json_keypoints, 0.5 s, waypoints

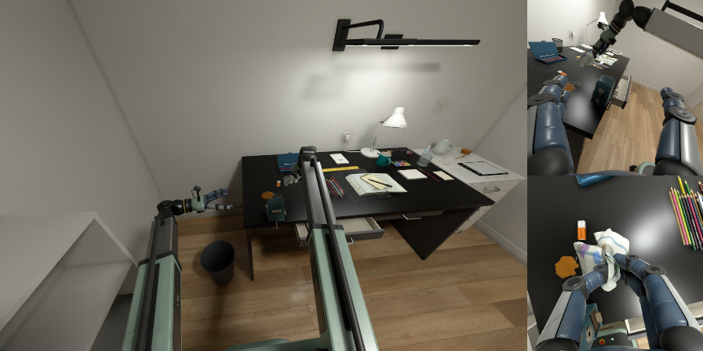R 838 -304 917, 45 -7 -89, -23 -97 -4, 0, tips 0 -7 147, 12 5 147, -12 5 149. L 641 91 973, 21 -97 -7, -94 -22 25, 126, tips 0 75 145, 12 -74 147, -12 -74 147. Camera 47 -10 1535, 80 -9 -60, -11 -99 0
{"right": {"points": [784.3, -295.6, 1024.4, 840.5, -294.1, 917.9, 835.9, -313.5, 917.1], "thumb": [0.0, -7.1, 146.7], "index": [11.5, 4.6, 146.9], "middle": [-11.5, 4.6, 148.6]}, "left": {"points": [615.8, 208.2, 981.3, 572.6, 74.9, 991.1, 710.2, 107.7, 954.6], "thumb": [0.0, 75.2, 145.4], "index": [11.5, -74.1, 146.5], "middle": [-11.5, -74.1, 146.5]}}

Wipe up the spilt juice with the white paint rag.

{"right": {"points": [783.1, -277.0, 977.0, 831.5, -286.5, 867.1, 824.2, -305.4, 867.4], "thumb": [0.0, 5.5, 141.0], "index": [11.5, -2.4, 143.8], "middle": [-11.5, -7.3, 143.5]}, "left": {"points": [615.6, 208.1, 981.4, 572.4, 74.8, 991.2, 710.0, 107.6, 954.7]}}
